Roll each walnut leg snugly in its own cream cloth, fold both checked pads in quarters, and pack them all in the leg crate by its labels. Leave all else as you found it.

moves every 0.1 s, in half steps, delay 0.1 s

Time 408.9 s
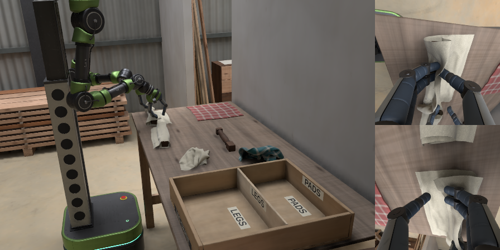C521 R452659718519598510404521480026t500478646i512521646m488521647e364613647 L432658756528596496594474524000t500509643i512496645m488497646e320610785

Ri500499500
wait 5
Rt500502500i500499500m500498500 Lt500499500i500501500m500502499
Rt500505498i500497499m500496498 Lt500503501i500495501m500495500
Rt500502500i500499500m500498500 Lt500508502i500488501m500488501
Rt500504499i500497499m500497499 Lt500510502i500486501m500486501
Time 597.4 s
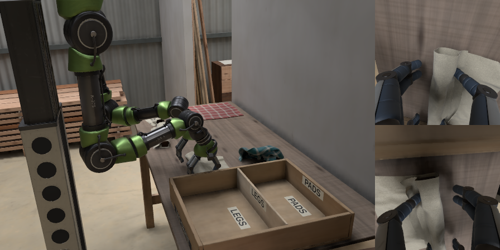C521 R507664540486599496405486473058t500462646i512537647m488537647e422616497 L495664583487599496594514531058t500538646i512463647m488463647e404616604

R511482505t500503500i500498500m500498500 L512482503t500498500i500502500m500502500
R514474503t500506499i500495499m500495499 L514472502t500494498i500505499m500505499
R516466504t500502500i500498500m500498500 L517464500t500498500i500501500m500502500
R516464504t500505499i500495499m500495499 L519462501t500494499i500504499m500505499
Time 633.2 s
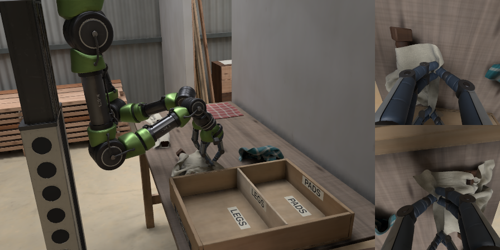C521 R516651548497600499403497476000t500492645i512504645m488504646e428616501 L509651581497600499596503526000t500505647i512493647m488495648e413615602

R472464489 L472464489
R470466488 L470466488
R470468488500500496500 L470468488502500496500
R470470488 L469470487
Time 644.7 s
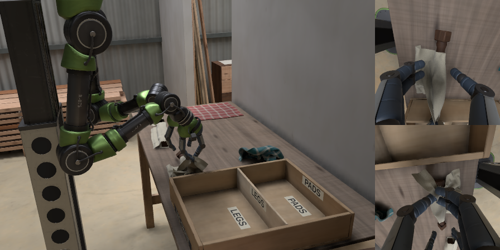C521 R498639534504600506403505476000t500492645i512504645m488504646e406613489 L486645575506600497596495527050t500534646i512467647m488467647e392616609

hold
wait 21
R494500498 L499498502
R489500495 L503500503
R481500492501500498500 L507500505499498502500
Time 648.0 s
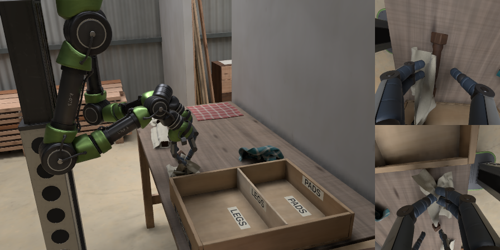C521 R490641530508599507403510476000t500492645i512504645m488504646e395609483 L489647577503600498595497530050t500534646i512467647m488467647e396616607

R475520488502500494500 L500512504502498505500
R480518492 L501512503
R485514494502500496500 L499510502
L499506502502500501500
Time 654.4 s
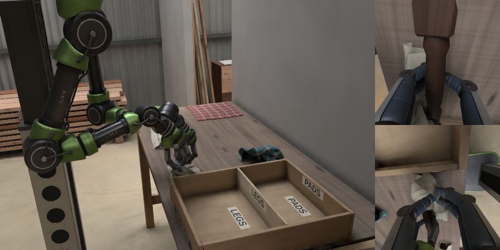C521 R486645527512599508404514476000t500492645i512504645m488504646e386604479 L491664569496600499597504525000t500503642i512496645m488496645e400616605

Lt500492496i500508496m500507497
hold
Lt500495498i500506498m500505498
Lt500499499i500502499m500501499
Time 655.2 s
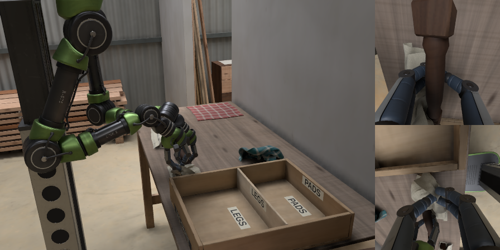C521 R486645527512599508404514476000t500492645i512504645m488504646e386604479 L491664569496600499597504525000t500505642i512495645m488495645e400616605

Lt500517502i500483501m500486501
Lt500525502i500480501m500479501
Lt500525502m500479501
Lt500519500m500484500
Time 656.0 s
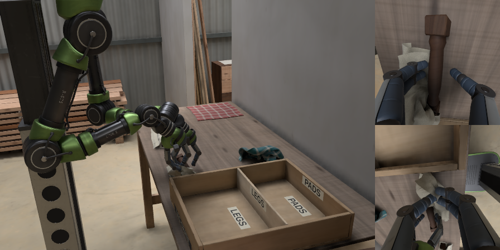C521 R486645527512599508404514476000t500492645i512504645m488504646e386604479 L491664569496600499597504525043t500532645i512473646m488471646e400616605

hold
hold
L499502502
hold
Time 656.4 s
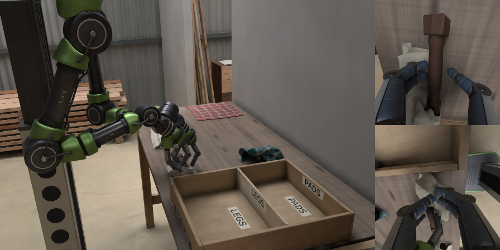C521 R486645527512599508404514476000t500492645i512504645m488504646e386604479 L491664569496600499597504525039t500528646i512473646m488473646e400616605

L497504501
L498504499
L498506499
hold
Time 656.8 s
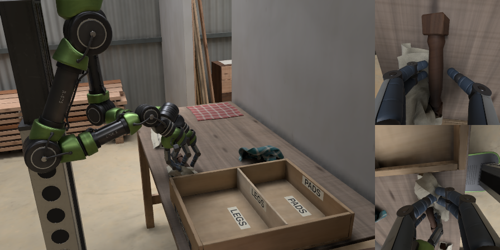C521 R486645527512599508404514476000t500492645i512504645m488504646e386604479 L491665569496600499597504525039t500528646i512473646m488473646e400616605

L497504501
L497504501
L497506501
hold
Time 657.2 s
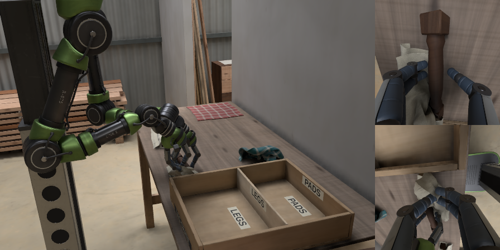C521 R486645527512599508404514476000t500492645i512504645m488504646e386604479 L490666569496600499597504525039t500528646i512473646m488473646e400616605

L500504500
L500504500
hold
hold
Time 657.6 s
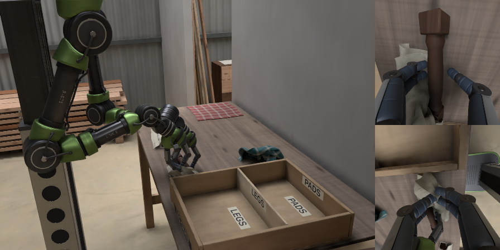C521 R486645527512599508404514476000t500492645i512504645m488504646e386604479 L491667569496600499597504525039t500528646i512473646m488473646e400616605

hold
L497492501
L497484501
L498476499
L498470499
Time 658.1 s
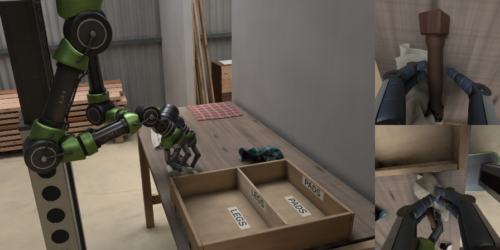C521 R486645527512599508404514476000t500492645i512504645m488504646e386604479 L491666569496600499597504525039t500528646i512473646m488473646e399616605

L498468499
L500466500
L499470502
L499474502
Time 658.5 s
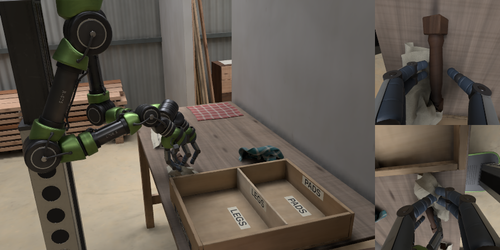C521 R486645527512599508404514476000t500492645i512504645m488504646e386604479 L490661569496600499597504525039t500528646i512473646m488473646e400616605

L497484501
hold
hold
hold
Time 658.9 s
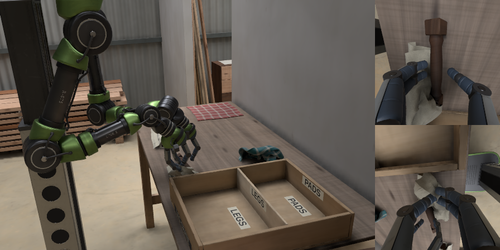C521 R486645527512599508404514476000t500492645i512504645m488504646e386604479 L491658569496600499597504525039t500528646i512473646m488473646e400616605

Lt500495500i500503501m500504501
Lt500488500i500511501m500511501
L500502500i500511500m500512500
L500504500t500495499i500504499m500504499
L498506499t500485494i500512496m500512496
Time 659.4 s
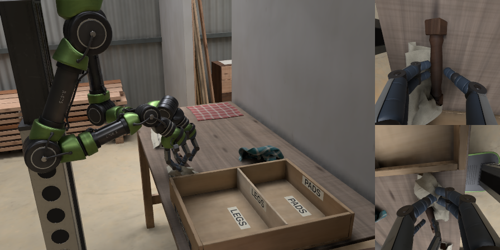C521 R486645527512599508404514476000t500492645i512504645m488504646e386604479 L491658569496600499597504525021t500519646i512481647m488481647e400616605

L497506501t500496499i500503499m500504499
Lt500490496i500509497m500509497
L497504501t500506503i500498502m500497502
hold
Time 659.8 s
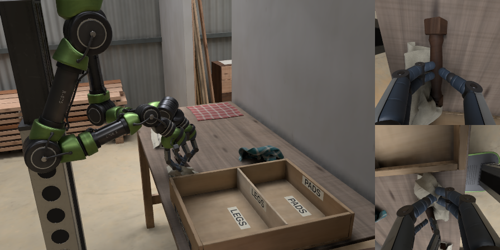C521 R486645527512599508404514476000t500492645i512504645m488504646e386604479 L491659569496600499597504525005t500510643i512488645m488488645e400616605

hold
hold
hold
L500506500
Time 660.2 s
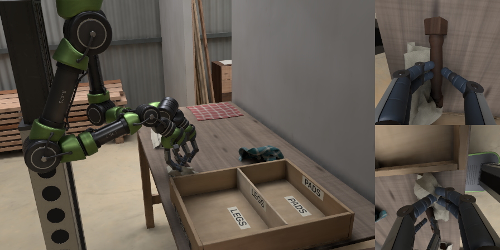C521 R486645527512599508404514476000t500492645i512504645m488504646e386604479 L490659569496600499597504525013t500516645i512486647m488485647e400616605

L500514500501500498500
L499522502
L497526501501498498500
L499522502
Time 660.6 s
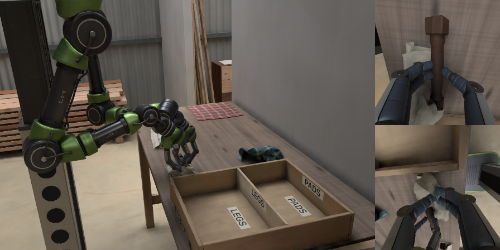C521 R486645527512599508404514476000t500492645i512504645m488504646e386604479 L490661568497600499597503525015t500516646i512483647m488485647e400616605

L497516501501498498500
L499514502501498498500m500501500
L499514502t500498500i500503500
Lt500496499i500502500m500502500
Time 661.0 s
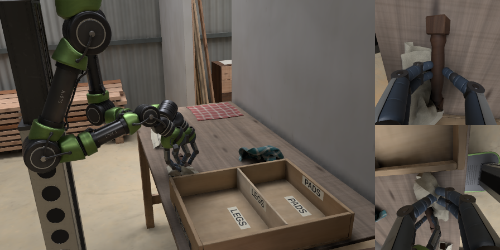C521 R485645527512599508404514476000t500492645i512504645m488504646e386604479 L491662568498600500597502526017t500518646i512483646m488484646e400616605

Lt500493497i500504499m500504499
hold
Lt500494498
R504500502t500513494i500493497m500491496 L499514502i500505499
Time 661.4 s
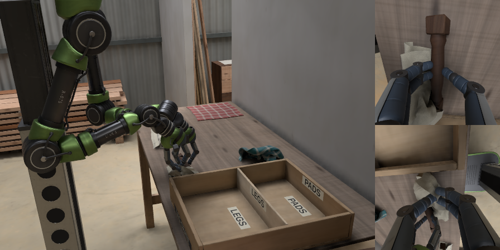C521 R485645527512599508404514476000t500492645i512504645m488504646e386604479 L491662568498600500596502526017t500517645i512483646m488484646e400616605

R511504500498500504500t500522488i500486493m500484492 Lm500505499
R520508499498500506500t500527482i500481489m500478488
R532512500495500507500t500527483 L499514502
R539516501494500509500 Lm500504499
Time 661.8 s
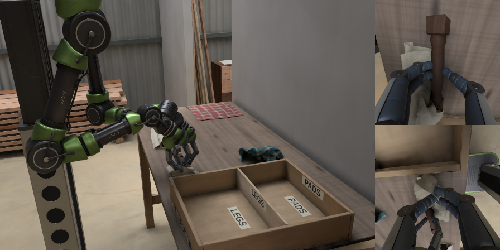C521 R487646527511599508404512476000t500494644i512502645m488504646e388605480 L491662568498600500596502526017t500517645i512483646m488484646e400616605

R542520502494500510500
R542522502494500510500
R542524504494500509500
R540528503495500507500
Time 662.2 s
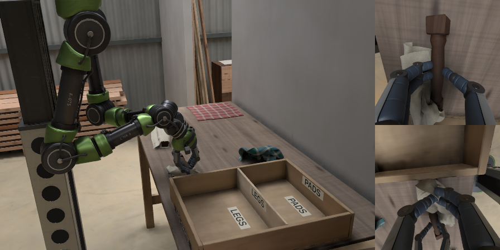C521 R494649527505600504403506476000t500494644i512502644m488504646e396610486 L491662568498600500596502526017t500517645i512483646m488484646e400616605

R537530504495500507500
R533528505493500506500
R526524504
R520518504497500503500
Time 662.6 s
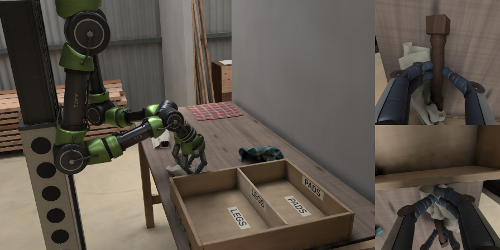C521 R500654528501600501403501475000t500494644i512502644m488504646e403613490 L491662568498600500596502526017t500517645i512483646m488484646e400616605

hold
hold
L497512501
hold
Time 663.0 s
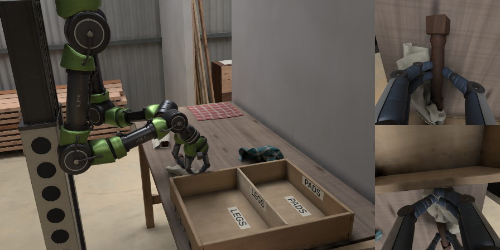C521 R502656528500600500403500475000t500494644i512502644m488504646e406613491 L491662568498600500596502526017t500517645i512483646m488484646e400616605

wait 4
R501500503
hold
hold
R500500500
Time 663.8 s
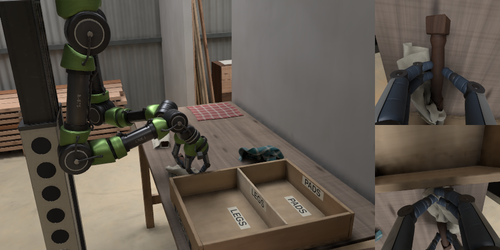C521 R502656528500600500403500475000t500494644i512502644m488504646e406613491 L491662568498600500596502526017t500517645i512483646m488484646e400616605

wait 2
L498512504
L497512507
L496514516
L495514524
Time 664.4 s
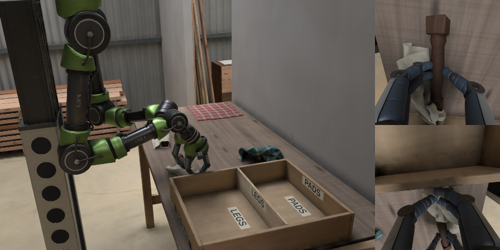C521 R502656528500600500403500475000t500494644i512502644m488504646e406613491 L491662569498600499596502526017t500517645i512483646m488484646e400616605

L493514534
L490514539
L490514541
L490514541
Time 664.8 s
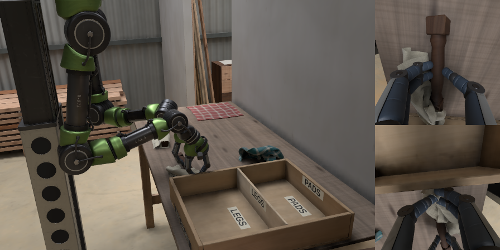C521 R502656528500600500403500475000t500494644i512502644m488504646e406613491 L490662572498600499596502526017t500517645i512483646m488484646e398616606

L490514541
L490514541
L489514539
L491514533
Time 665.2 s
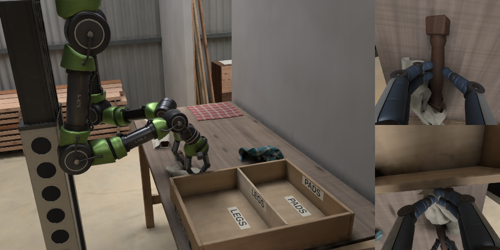C521 R502656528500600500403500475000t500494644i512502644m488504646e406613491 L490662578499600499596502526017t500518645i512483646m488485646e395616607

L491514527
hold
hold
hold
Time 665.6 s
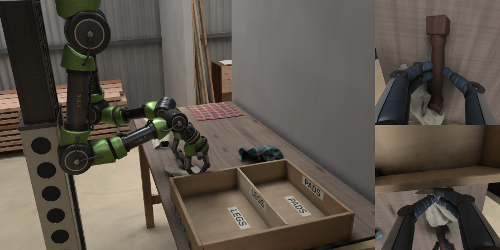C521 R502656528500600500403500475000t500494644i512502644m488504646e406613491 L489662581499600499596502526017t500518646i512484646m488485646e393616608

hold
hold
L494514510
L491514516
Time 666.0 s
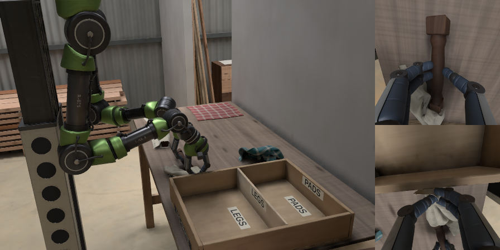C521 R502656528500600500403500475000t500494644i512502644m488504646e406613491 L489662582499600499596502526017t500518646i512484645m488485646e393616608

L491514522
L491514527
L490514530t500492497i500503500m500503500
L491514533
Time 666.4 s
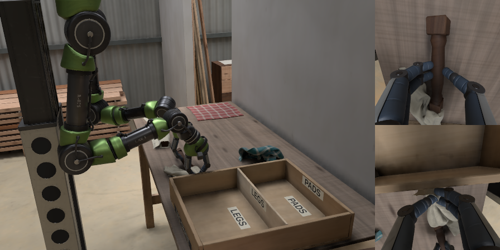C521 R502656528500600500403500475000t500494644i512502644m488504646e406613491 L489662584499600499596502526017t500518646i512484645m488485645e392616608

L491514533
L491514533
L491514529t500494499
L491512522t500495499i500505499m500504499
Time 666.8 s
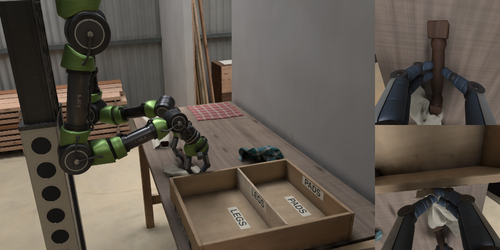C521 R502656528500600500403500475000t500494644i512502644m488504646e406613491 L488662588499600499596502526015t500516644i512483646m488484646e390616609

Lt500496499m500505499
hold
hold
hold
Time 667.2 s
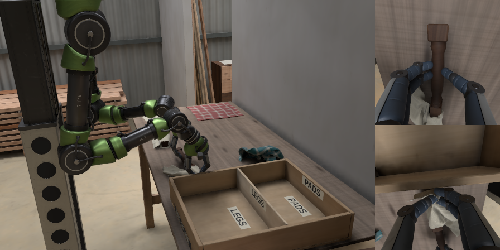C521 R502656528500600500403500475000t500494644i512502644m488504646e406613491 L488662590499600499596501526016t500516645i512483646m488484646e389616609

L495510507m500504499
L494514509
L494514510
L492516514
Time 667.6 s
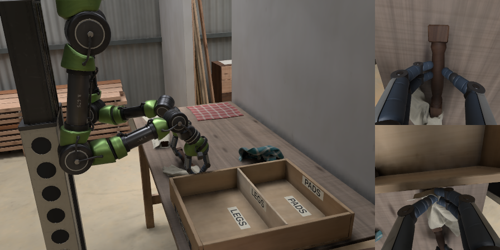C521 R502656528500600500403500475000t500494644i512502644m488504646e406613491 L488663591499600499596501526016t500517645i512483646m488485646e388616609

L492516519
L492514520
L491514522
L493516523
